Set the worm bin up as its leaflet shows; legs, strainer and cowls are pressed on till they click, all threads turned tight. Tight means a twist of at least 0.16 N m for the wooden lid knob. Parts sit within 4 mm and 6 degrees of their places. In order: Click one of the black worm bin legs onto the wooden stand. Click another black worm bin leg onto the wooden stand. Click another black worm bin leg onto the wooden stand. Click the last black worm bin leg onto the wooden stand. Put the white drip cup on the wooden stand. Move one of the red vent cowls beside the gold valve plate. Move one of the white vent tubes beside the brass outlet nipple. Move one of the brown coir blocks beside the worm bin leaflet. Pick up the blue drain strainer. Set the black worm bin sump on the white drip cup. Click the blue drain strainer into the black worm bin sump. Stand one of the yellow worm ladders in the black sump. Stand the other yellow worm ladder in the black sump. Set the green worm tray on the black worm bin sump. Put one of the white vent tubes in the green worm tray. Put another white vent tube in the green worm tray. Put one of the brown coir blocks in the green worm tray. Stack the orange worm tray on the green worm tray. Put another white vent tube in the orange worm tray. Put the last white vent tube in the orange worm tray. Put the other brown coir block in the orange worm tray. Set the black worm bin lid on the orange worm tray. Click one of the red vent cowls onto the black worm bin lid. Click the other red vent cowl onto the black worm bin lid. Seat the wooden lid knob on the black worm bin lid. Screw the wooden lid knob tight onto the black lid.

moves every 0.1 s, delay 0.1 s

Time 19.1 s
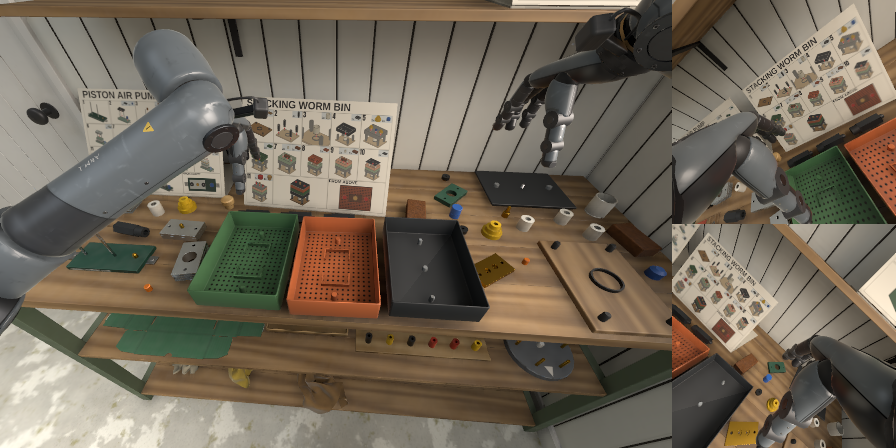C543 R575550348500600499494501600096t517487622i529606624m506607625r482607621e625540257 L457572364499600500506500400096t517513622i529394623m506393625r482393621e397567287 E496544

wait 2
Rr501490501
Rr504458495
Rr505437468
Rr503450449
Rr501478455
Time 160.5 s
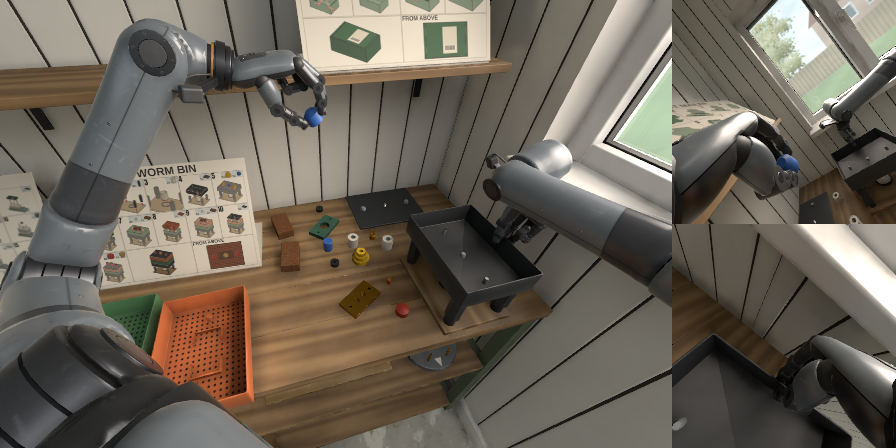C542 R599616363469595492591532527000t517538623i524553625m506553624r487542557e595554268 L491543369554582520423558473021t517474623i525437624m506437624r486457557e404579306 E530542

hold
hold
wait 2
R500499499500500500500t503522491i499488495m500491496
Rt501508498i500496499m500497499
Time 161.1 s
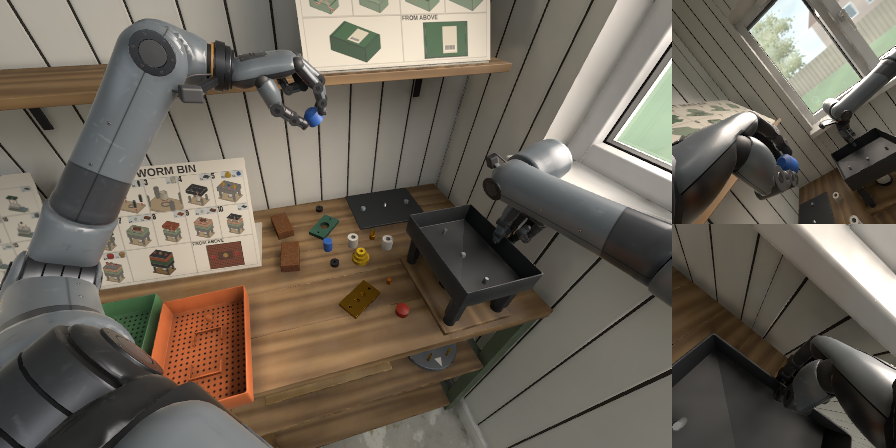C542 R599616363469595492591531527000t517538623i524553625m506553624r487542557e595554268 L491543369554582519423558473021t517474623i525437624m506437624r486457557e404579305 E530542

R500499500t500499500i500501500m500501500
R500497500t500499500i500501500
R499485499t500499499i500502499m500502499
R498470499500499502500t500498499i500502499m500502499
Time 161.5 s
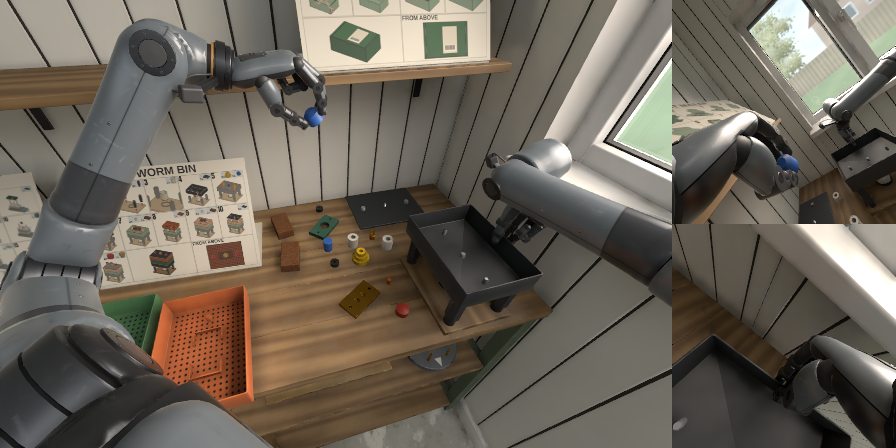C542 R598615363470595492591531527002t517535623i524555625m506554624r487542557e596553268 L491543369554582520423558473021t517474623i525437624m506437624r486457557e404579305 E530542

R492455497500497505500t500495500i501507500m500507500r500499501
R483447494499493509500t500490501i501513500m500511501r500499505
R471452489499488515500t500493501i501510500r500499505
R460461486499483521500r500499506e510487491 L502500499
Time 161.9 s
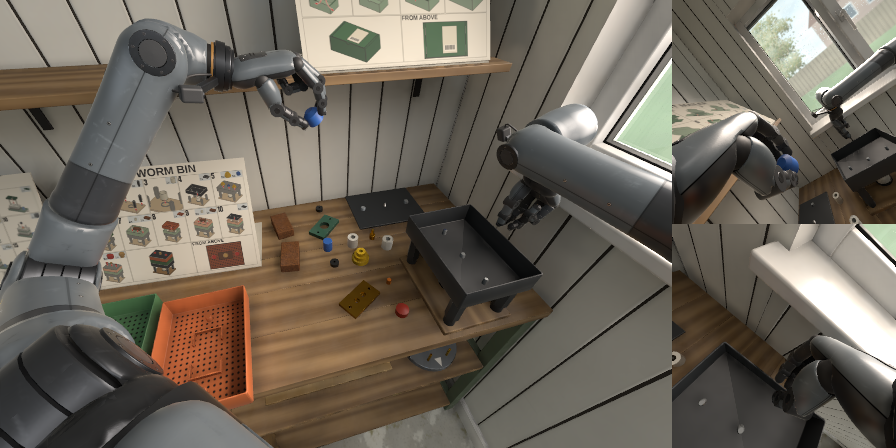C542 R593596361461592490585540533019t517529623i525564624m506563624r487541560e599545265 L491543369554582519423558473021t517474623i525437624m506437624r486457557e404579306 E530542

R458467484501480524500m500502500r500499505e512493490 L515501498500504503500
R460469484504479525500e514500487 L530503496501508506500
R466472483507479525500r500500502 L543507495501512509500
R472473481509479524500 L552510493501514510500
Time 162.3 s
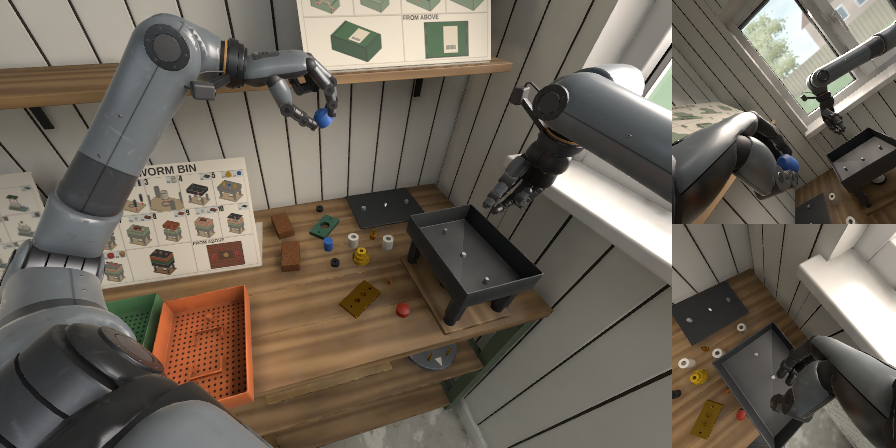C542 R573579353435572477549563560024t516526624i525567624m506567625r487540566e605545260 L502545368549586514416551482021t517474623i525437624m506437624r486457557e407572312 E530542

R480473479512480522500 L553515492501514510500
R487473478516481521500 L552519492501514510500
R494474475519482519500 L553525492501514510500
R501475472522482517500 L555531492501515510500
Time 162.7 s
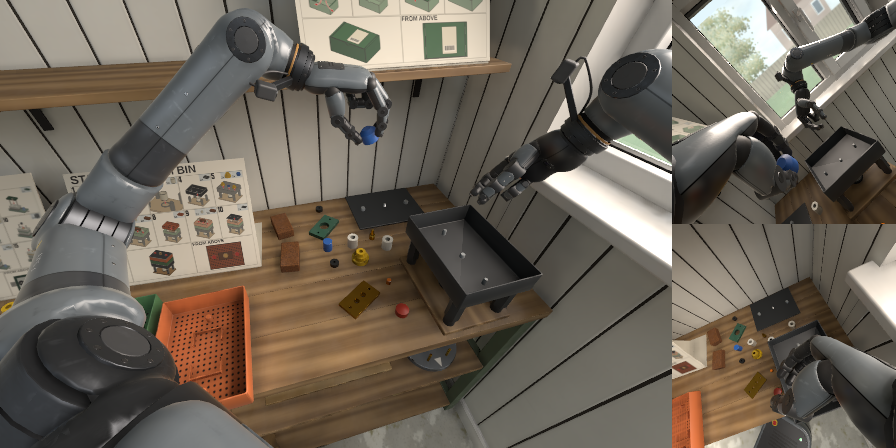C542 R566568345424558471515559580024t516526624i525567624m506567625r487540566e613552250 L521552365539592507408539499021t517474623i525437624m506437624r486457557e420566324 E530542

R508476469524483514500 L555536491501515510500
R514478466526485512500 L553539491501514509500
R519479461528487509500e517519458 L550542492501513509500
R521480456530488506500e515519453 L547544492502513509500
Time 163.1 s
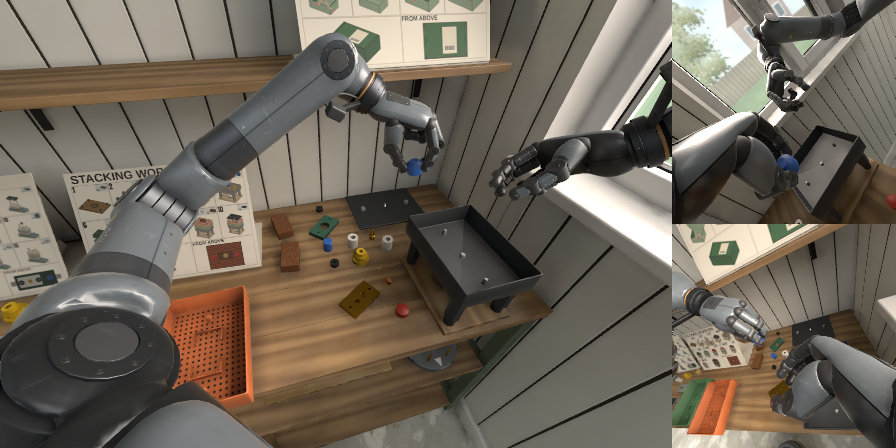C542 R569558331420554474485525596024t516526624i525567624m506567625r487540566e620560234 L543568362525597500405525519021t517474623i525437624m506437624r486457557e441568332 E530542

R522481452530489502500e512516449 L545546492502512508500
R523483449531491499500e508516448 L544548492501512508500
R521485448530492496500 L542550492501511508500
R518487447529493493500 L539550493501510507500
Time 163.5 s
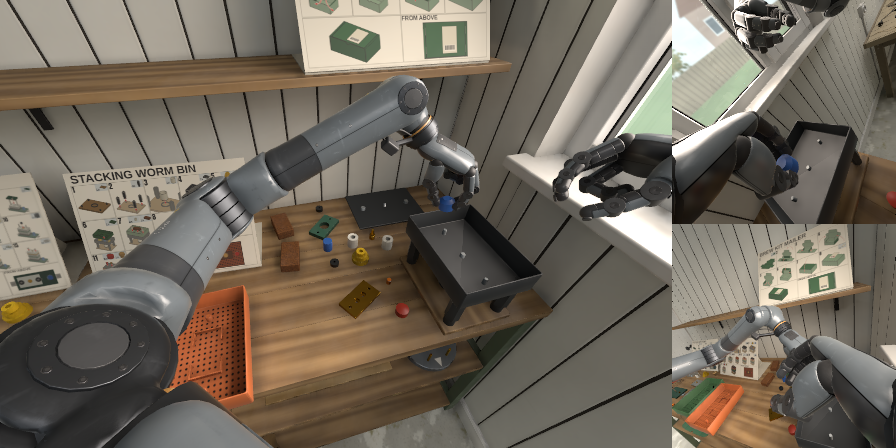C542 R580549308424564492470476592024t516526624i525567624m506567625r487540566e624567211 L563591358510599498408510538021t517474623i525437624m506437624r486457557e462570334 E530542

R514489448528494491500 L534549494501509506500
R509492450526494489500 L527544495501507504500
R505493451524495487500 L518537496501505503500
R502494454522496485500 L510527498501503502500
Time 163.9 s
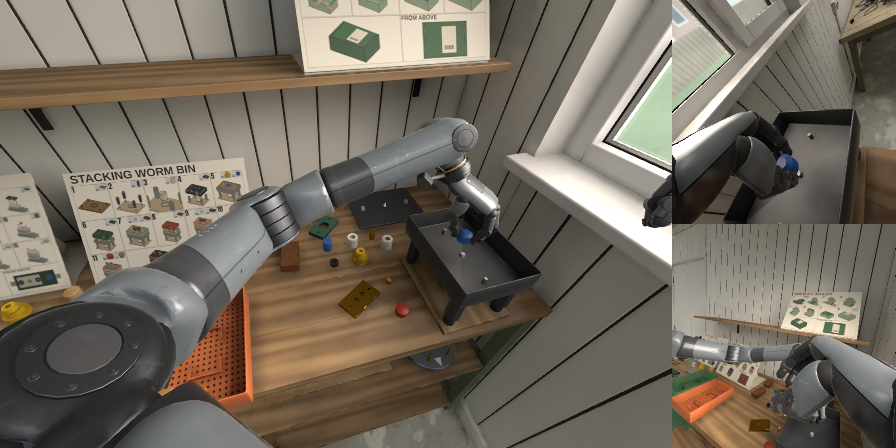C542 R585545287436575516457448574024t516526624i525567624m506567625r487540566e621574192 L575610356502600498412503548021t517474623i525437624m506437624r486457557e477573331 E530542

R498496457520496484500 L504515499
R495498461518496484500
R495499469514496486500
R496499479509497490500
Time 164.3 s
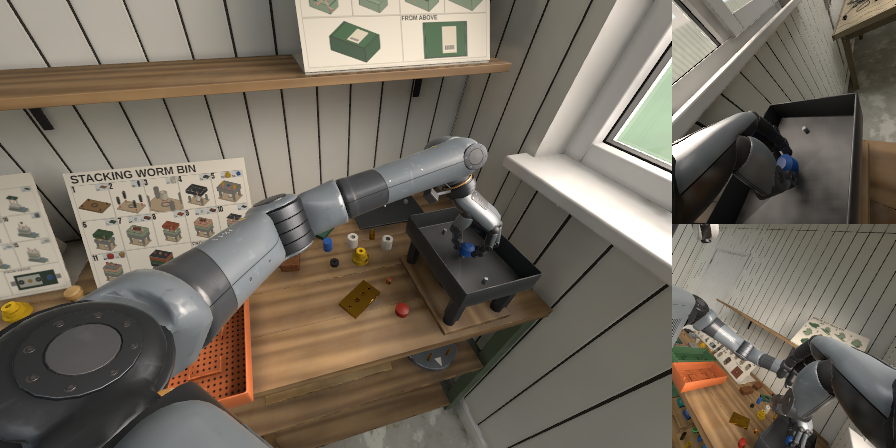C541 R584544272453581535441442556024t516526624i525567624m506567625r487540566e615584184 L576614356502600498413502549021t517474623i525437624m506437624r486457557e479574330 E530542

R498500489504498495500 L501500500
hold
hold
R500500501500500500500
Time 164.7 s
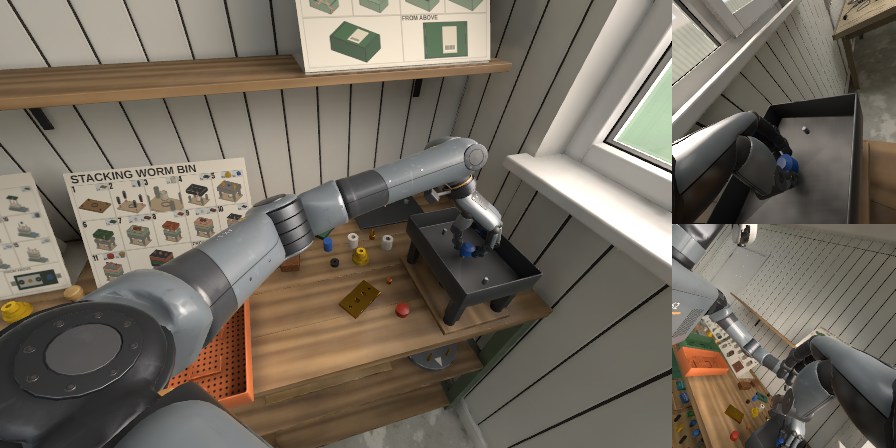C542 R584544269456582537438443553024t516526624i525567624m506567625r487540566e614585184 L576614356502600498413502549021t517474623i525437624m506437624r486457557e479574330 E530542

R500500500
L499500500
L499504503502500500500
L499507505503500500500
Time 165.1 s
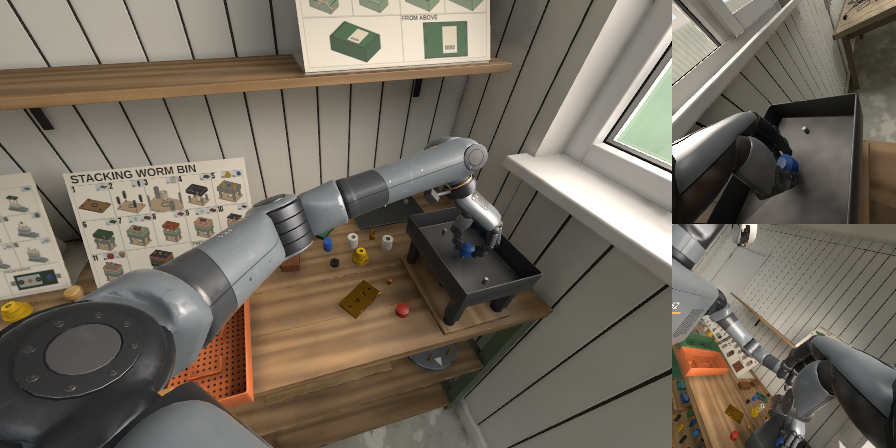C541 R584544269456582537438443553024t516526624i525567624m506567625r487540566e614585184 L576615357502600500413501549021t517474623i525437624m506437624r486457557e479574330 E530542

L499507503
L500504501
L500503500
L500503500
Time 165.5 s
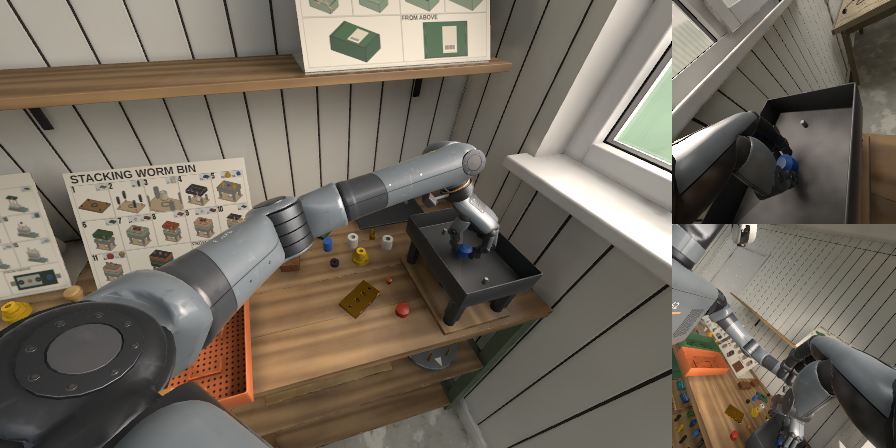C542 R584544269456582537438443553024t516526624i525567624m506567625r487540566e614585184 L576617358502600501413501549021t517474623i525437624m506437624r486457557e479575329 E530542

hold
L500501500
hold
hold
hold
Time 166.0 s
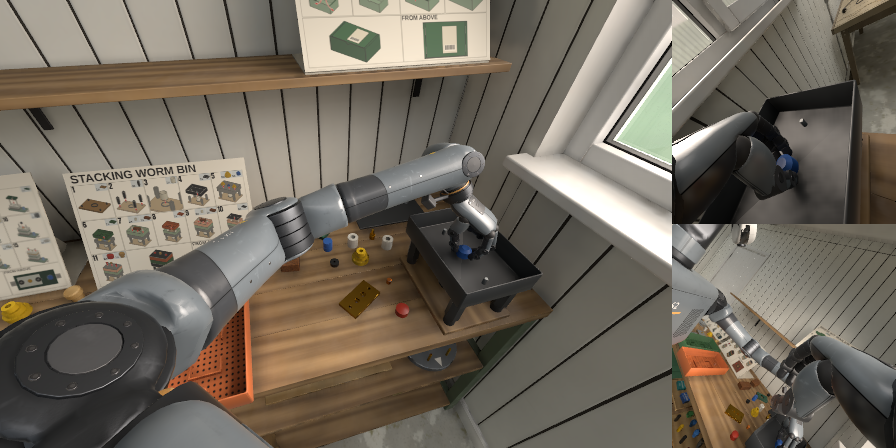C542 R584544269456582537438443553024t516526624i525567624m506567625r487540566e614585184 L576618358502600501413501549021t517474623i525437624m506437624r486457557e479575329 E530542

L500502500
L500504500
L500506499
L500506499500500501500
L500507500
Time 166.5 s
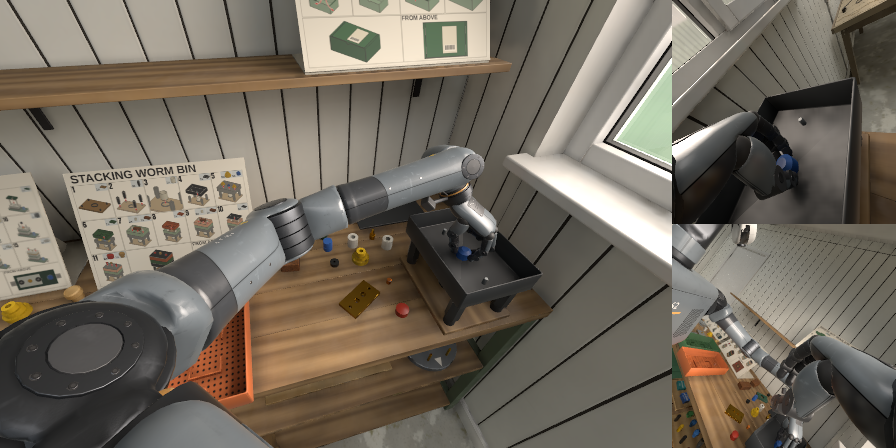C542 R584544269456582537438443553024t516526624i525567624m506567625r487540566e614585184 L576619358502600501413501549021t517474623i525437624m506437624r486457557e479576329 E530542

L500509500
L499511500
L499513500
L500515501t503470489i499514495m500513495
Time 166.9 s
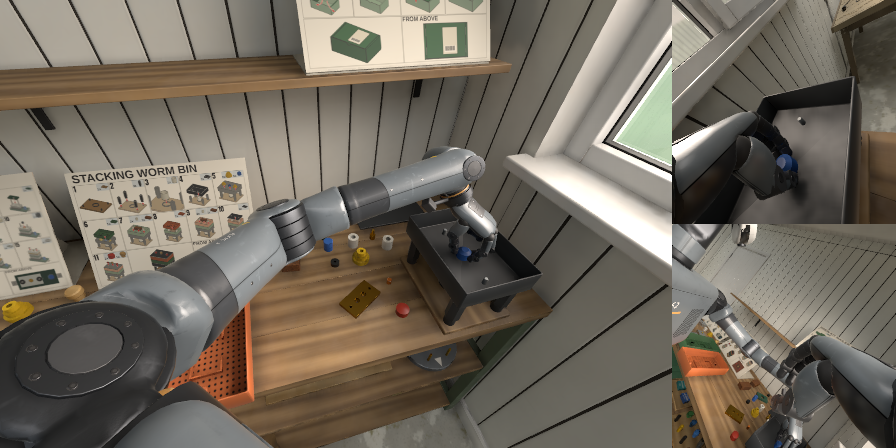C541 R584544269456582537437443553024t516526624i525567624m506567625r487540566e615585184 L577620358501600502413500549020t517475623i525438624m506437624r486457557e480576329 E530542

L500516501
L499518501
L499520501
L501502502
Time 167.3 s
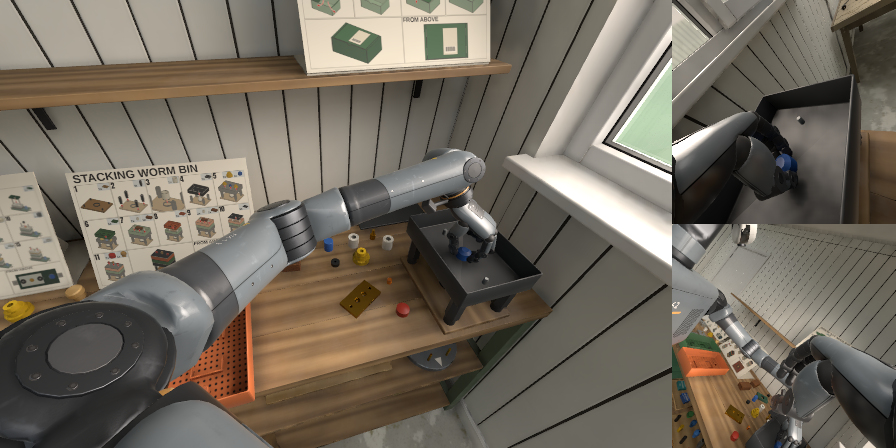C541 R584544269457582537437443553024t516526624i525567624m506567625r487540566e615586185 L577620359501600502413500549020t517474623i525439624m506437624r486457557e481576330 E530542

L501502502499500500500
hold
hold
hold
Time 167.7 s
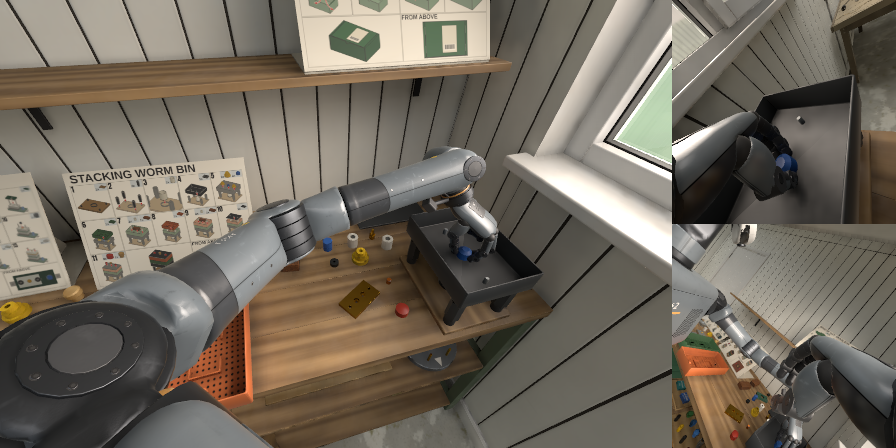C542 R584544269456582537438443553024t516526624i525567624m506567625r487540566e614585184 L577620358501600502413500549020t517474623i525438624m506437624r486457557e480576329 E530542

hold
L499502500t502483496i499507498m500508497
L498501499t500498500i500501500m500501500
Lt500501500i500499500m500499500
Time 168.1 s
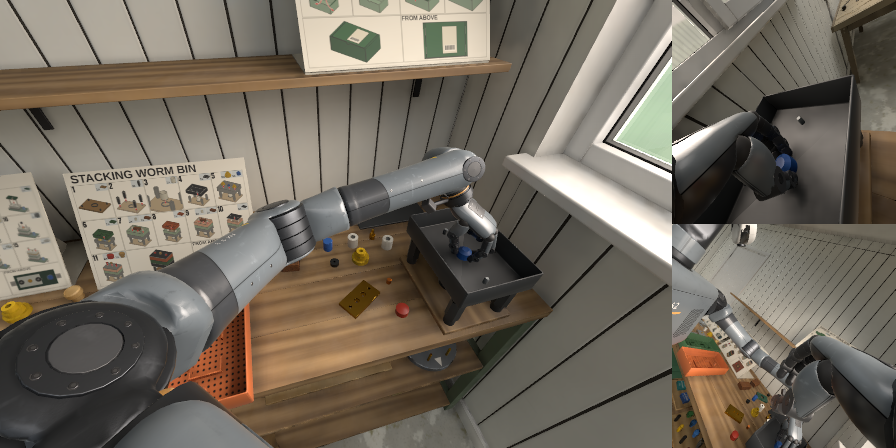C542 R584544269456582537438443553024t516526624i525567624m506567625r487540566e614585184 L577620358502600502413501549022t516475623i525438624m506436624r486457557e479576329 E530542

Lt500501500i500499500m500499500
Lt500501500i500498500m500498500
L499499500t500502500i500498500m500498500
L499488500t501508500i501490500m500491500r500501503
L500473500500499501500t501513500i501485500m500484500r500502506
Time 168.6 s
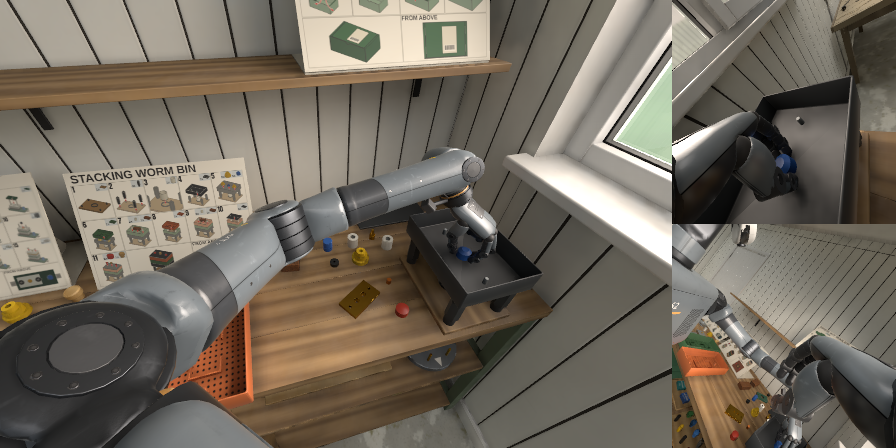C542 R584544269456582537438443553024t516526624i525567624m506567625r487540566e614585184 L576619357501600502413500549027t516478623i525435624m506433624r486457557e479576329 E530542

L500456500500497501500t500515500i502482500m500480499r500502507
L498447501499496500500t500509500i501487500m500488500r500501506
L489448506499495498500r500501504
L478457512499492497500
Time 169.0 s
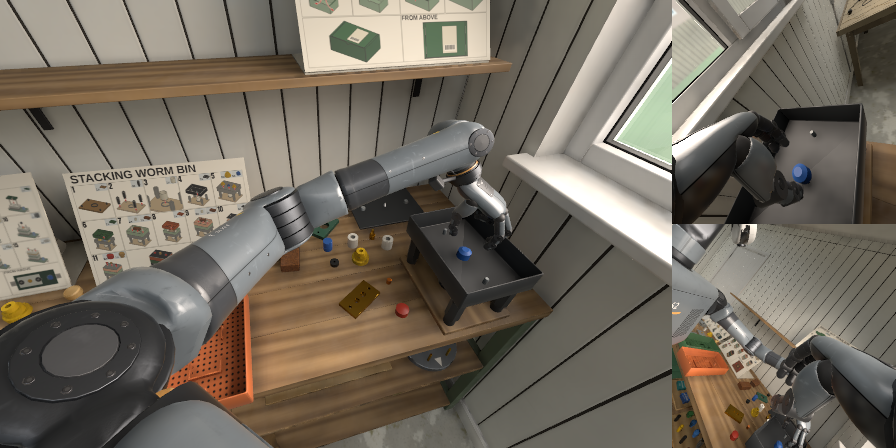C541 R584544269456582537438443553024t516526624i525567624m506567625r487540566e614585184 L574598359502600501410501544061t517492623i527415624m506413624r487459565e477569332 E530542

L465480520499489497500m500501500e462499507
L455503526499488497500e453508504
L451516527499487498500
L450520525499486499500
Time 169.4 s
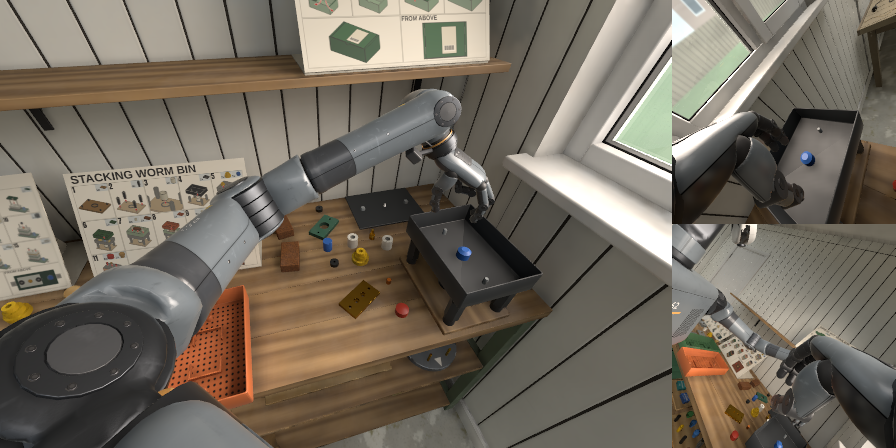C542 R584544269456582537438443553024t516526624i525567624m506567625r487540566e614585184 L560594367506600501405505530062t517493623i527414624m506414624r487460566e459571334 E530542

L450521521499486501500
L450522519499486502500
L450523516499486503500
L450526513499487503500
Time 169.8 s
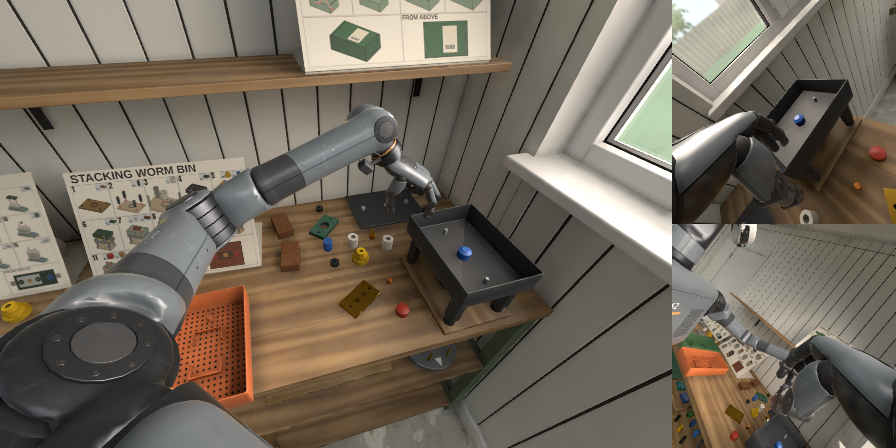C542 R584544269456582537438443553024t516526624i525567624m506567625r487540566e614585184 L538603376504600501400504509062t517493623i527414624m506414624r487460566e439575330 E530542

L456533510499488503500
L465540507499489503500e473506486
L480545503499492502500
L492545501499496501500
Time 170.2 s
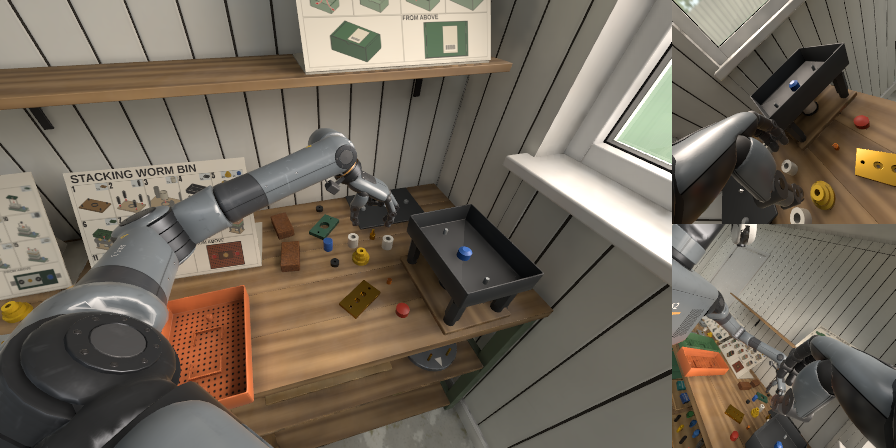C542 R584544269456582537438443553024t516526624i525567624m506567625r487540566e614585184 L521619380500600500400500491062t517493623i527414624m506414624r487460566e428579324 E530542

L498537500500498501500
L500526499
L499514499500499500500
hold
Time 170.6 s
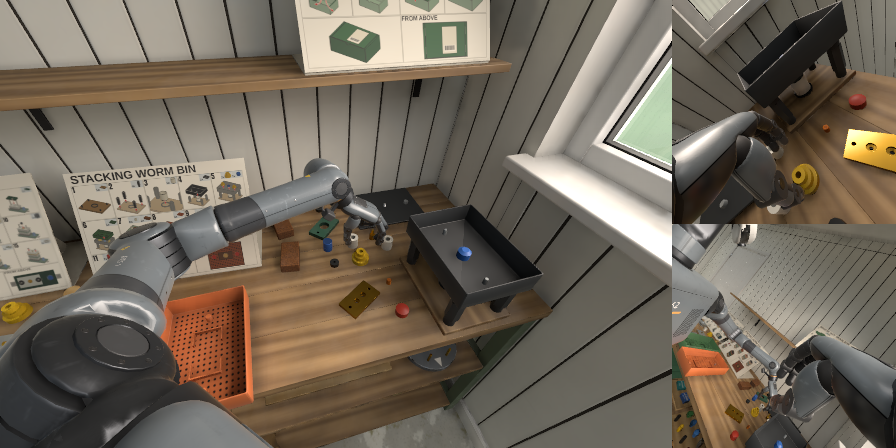C542 R584544269456582537438443553024t516526624i525567624m506567625r487540566e614585184 L519633380499600499401499488062t517493623i527414624m506414624r487460566e428584322 E530542

hold
hold
L500514502t500496500i500504500m500503500
L499527504501500499500t500494500i499506500m500505500
